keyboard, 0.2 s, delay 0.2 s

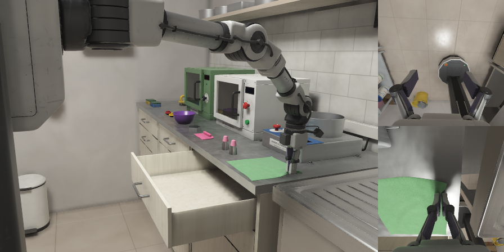R 346 376 1017, -1 100 3, 33 3 -94, 2. L -798 215 925, 0 100 0, 94 0 35, 96. Camera 1276, 0 22 98, 100 -1 0

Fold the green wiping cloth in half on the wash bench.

R> a9 r22 w25 i1 l2 x2
